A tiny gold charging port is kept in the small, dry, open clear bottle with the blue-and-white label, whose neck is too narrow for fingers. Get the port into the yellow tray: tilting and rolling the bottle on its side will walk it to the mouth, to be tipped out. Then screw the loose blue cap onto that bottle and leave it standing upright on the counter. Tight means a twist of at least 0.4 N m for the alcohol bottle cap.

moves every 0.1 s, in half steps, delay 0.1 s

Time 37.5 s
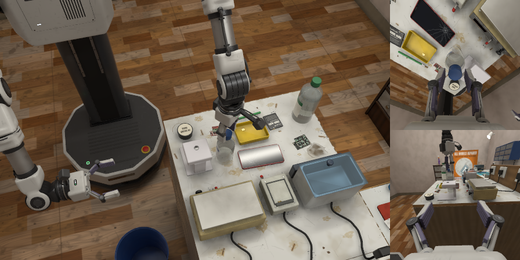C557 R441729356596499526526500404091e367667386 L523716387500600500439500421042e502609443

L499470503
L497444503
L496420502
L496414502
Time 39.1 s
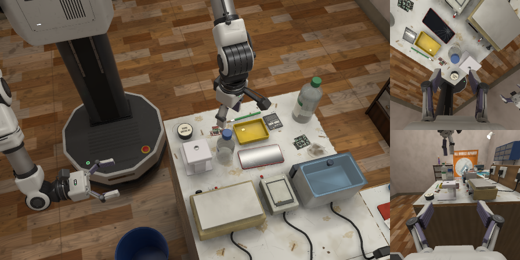C557 R441729356596499526526500404091e367667386 L523695387500600500439500421060e499598451

hold
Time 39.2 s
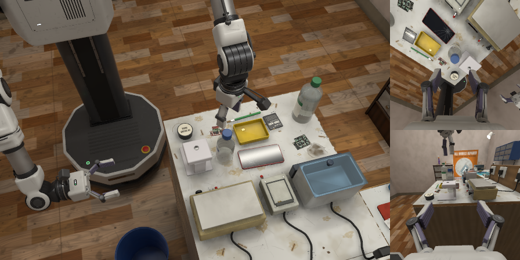C557 R441729356596499526526500404091e367667386 L523695387500600500439500421060e499598451

L497496503
hold
hold
L496498502
done
